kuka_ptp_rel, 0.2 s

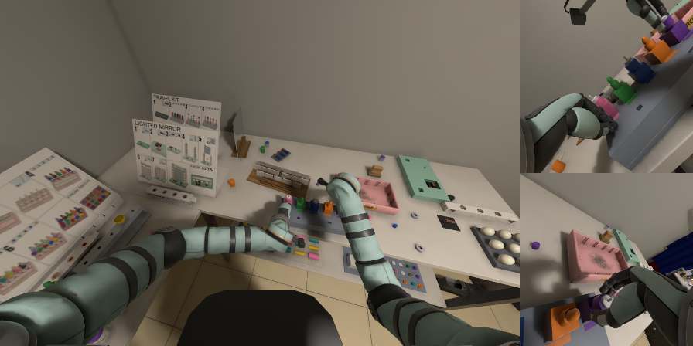R joints 18 12 -5 99 21 -124 109, 462 -326 93, 1 0 -100, 44 -90 1, 30, tips 13 18 105, 20 60 105, 5 60 105. L joints 46 8 -79 82 6 -80 110, 445 -101 55, 37 -9 -92, -90 23 -38, 0, tips 12 -42 103, 19 -41 105, 4 -43 105. Torso joints 343. Base. Head 0 45. Camera 92 -1 674, 68 0 -73, 0 -100 0

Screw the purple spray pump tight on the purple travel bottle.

R: PTP_REL {A1 -3.41, A2 11.35, A3 -5.26, A4 5.05, A5 9.35, A6 12.97, A7 -15.47}
R: GRIP(29.4)
L: SET_thumb({thumb_x -0.5, thumb_y 1.1, thumb_z 1.0})
L: SET_middle({middle_x -0.2, middle_y -0.9, middle_z 0.6})
